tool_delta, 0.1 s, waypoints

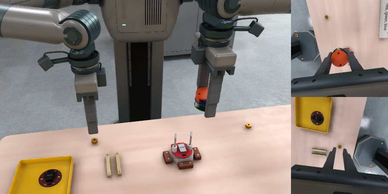R -138 468 578, 0 100 0, -17 0 98, 27. L 148 398 571, 1 100 2, 18 2 -98, 52. Camera 532, 0 55 84, 100 0 0

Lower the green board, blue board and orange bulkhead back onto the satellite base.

R504501527500500500500 L446534523498499500490
